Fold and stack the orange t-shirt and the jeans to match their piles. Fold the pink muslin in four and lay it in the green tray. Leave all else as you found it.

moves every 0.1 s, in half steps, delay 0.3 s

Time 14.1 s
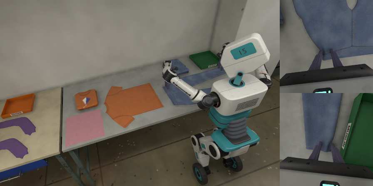C542 R696781643500600500468500595040e734711578 L547780579500600500532500405031e542692507

R502508495499500498490 L500510494500500500492
R502508495500500500494 L502510493
R502508495500500500490 L500510494500500500494
R502508495 L499510492
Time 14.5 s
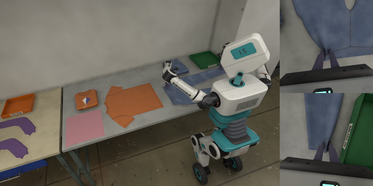C542 R696781641500600500468500595020e735711578 L548780578500600500531500405016e541692506

R505508496499500498495 L500510494500500500495
R504508494499500498495 L501510491498500501495
R504510494 L499510492
hold
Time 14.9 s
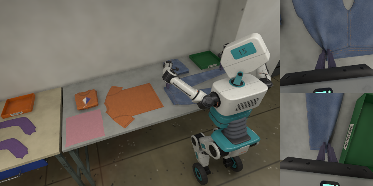C542 R696781640500600500468500595007e737710577 L548780577500600501531501405007e541691505

hold
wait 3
R505492496 L498500494
R506472494497502499500 L497488492497498499500
R506450492 L499474490
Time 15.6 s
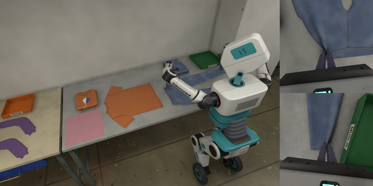C542 R696781640500600501468499595007e738710577 L549780576500600501531501405007e541691504

R506436485 L502460487
R507434478 L503456484498500501500
R512438473 L504458482
R513442464497500499500 L507460477
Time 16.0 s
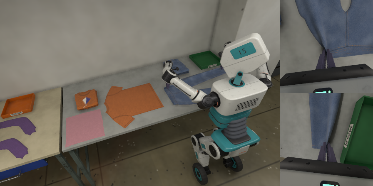C542 R697773638500600500469500595006e740706575 L549776575500600500532500405006e540688502

R515444457 L507462472
R515450452 L509466470
R518456449 L510470467
R521460444 L511474464
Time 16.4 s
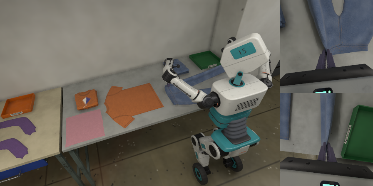C542 R699761632500600500469500595006e744702573 L550768571500600499532499405006e540685498

R520464440e542486469 L512476462
R521470438e542488469 L512480460
R523478437 L512484460
R522484435 L514488459
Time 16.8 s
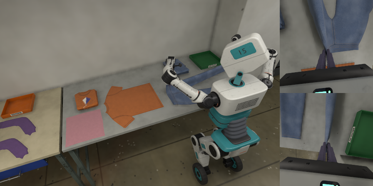C542 R703750620500600500469500595006e755698565 L553761563500600499532499405006e538682489

R521488433 L513490457
R521492433 L513494457
R523496433 L513498457
R523504433 L513502457e486514467
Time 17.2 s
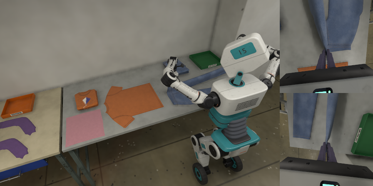C542 R707746608500600500469500595006e762698560 L555758555500600499532499405006e537681483

R523510433 L514506455
R521518433 L513510457
R522522435 L512512460
R521528438 L512516462
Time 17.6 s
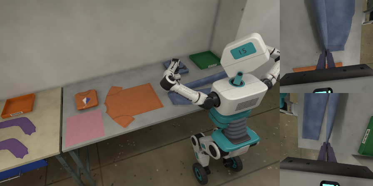C542 R713746591500600500469500595006e773703551 L559757545500600499532499405006e534683473

R518532443 L511520464
R515530457 L507518472
R511524471 L506514481
R506514485
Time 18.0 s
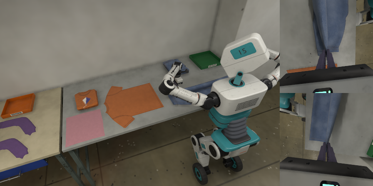C542 R717751578500600500469500595006e780709544 L561760536500600499532499405006e532687467

hold
hold
hold
hold
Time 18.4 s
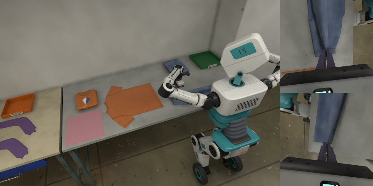C542 R719755572500600499469501595006e783712541 L563763532500600499532499405006e531688465

hold
hold
hold
hold
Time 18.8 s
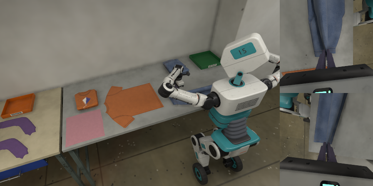C542 R719755572500600499469501595006e782712541 L563763533500600499532499405006e531688465

hold
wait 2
R501514502 L502508495
R499528504 L504518488
R499540504 L506526485
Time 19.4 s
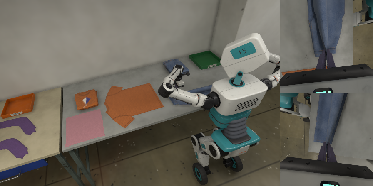C542 R719755572500600499469501595006e782712541 L563763533500600499532499405006e531688465

R498546501 L507528483
R502548487 L506528481
R507546472 L508526480
R512542466 L508524480
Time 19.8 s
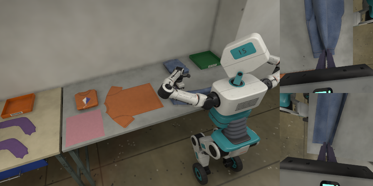C542 R719763573501600499469501595006e783714541 L564768530500600499532499405006e530690464

R511536464 L506522481
R509526470 L504518486
R507518477 L503514490
R504508488
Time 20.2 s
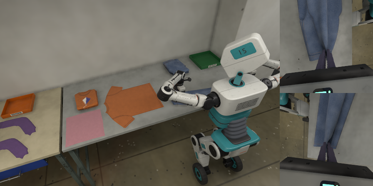C542 R721773566500600499469501595006e787719534 L565773525500600499532499405006e529694462

hold
hold
R500500500500500500513 L502500499500500500513
hold
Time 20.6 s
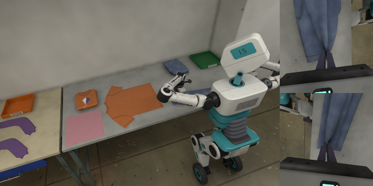C542 R721775563500600499469501595006e788721532 L566775524500600499532499405006e528695461

hold
hold
hold
hold
hold
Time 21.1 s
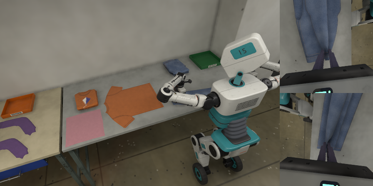C542 R721775563500600499469501595006e788721531 L566775524500600499532499405019e528695461

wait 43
R500500500500500500519 L500500500500500500519
hold
hold
hold
hold
hold
hold
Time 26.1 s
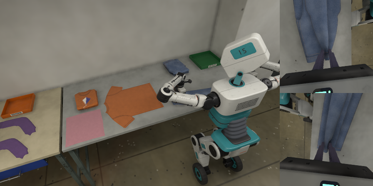C542 R722775563500600499469501595019e788721531 L566775524500600499532499405020e528695461

hold
R502496499 L499496498
R506472492 L502472489e497510484
R509446484 L506446481
R507434489 L506434485
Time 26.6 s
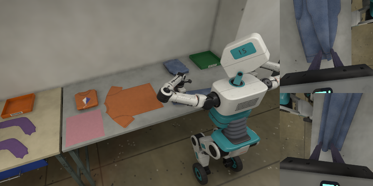C542 R722775563500600499469501595038e788721531 L566775524500600499532499405039e528695461

R505432502 L502432495
R501432516 L500432500
R499436522 L498436501
R497460516 L500460500
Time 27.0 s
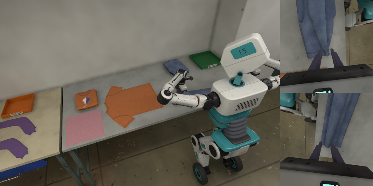C542 R723763561500600499469501595038e788720531 L567763521500600500532499405038e528695457

hold
L500500500
hold
hold
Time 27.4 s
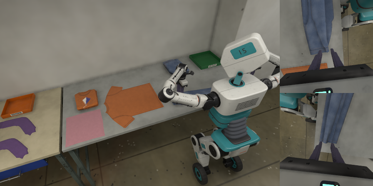C542 R723752565500600499469501595038e785715536 L567753521500600499532499405038e531690456

R499500503 L499500503 B499500500
R498500507 L496500508 B497500500
R498500511 L496500512 B494500500
R496500514 L496500514 B492500500
R493500517 L495500516 B490500500
R493500522 L493500522 B489500500
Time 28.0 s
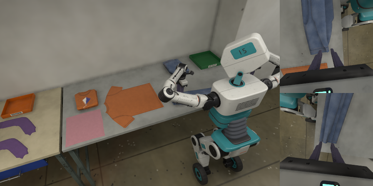C542 R723752565500600499469501595038e785715537 L567753522500600499532499405038e531690456

R494500525 L491500524 B487500500
R493500528 L493500528 B486500500
R490500527 L491500529 B485500500
R491500529 L491500529 B485500500
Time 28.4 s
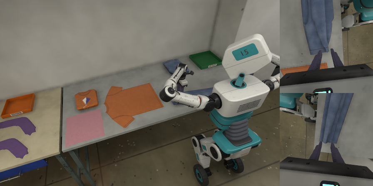C542 R723752565500600499469501595038e785714535 L567753521500600499532499405038e533687455

R491500530 L491500529 B485500500
R491500529 L491500529 B485500500
R490500527 L491500529 B485500500
R492500526 L492500526 B486500500
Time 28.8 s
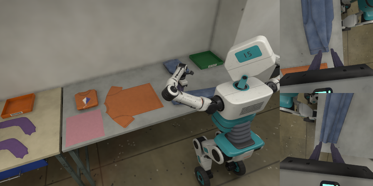C542 R723752565500600499469501595038e785712533 L567753521500600499532499405038e537684453

R493500523 L493500523 B487500500
R493500522 L493500522 B489500501
R494500519 L494500519 B491500501
R494500515 L496500514 B493500500
